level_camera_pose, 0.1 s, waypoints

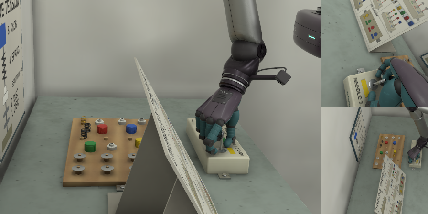R 149 398 948, 0 100 0, -62 1 -79, 21, tips 17 22 107, 17 72 108, 6 44 70, -10 40 63, -21 40 56. Base. Camera 423, 2 30 95, 100 -5 0
R537599487500600500438501421021t500500500i500500500m500500500r500500500l500500500 B500500500

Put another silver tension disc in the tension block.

R537589487500600500438500422022t500499501m500500504r500500502l500500503
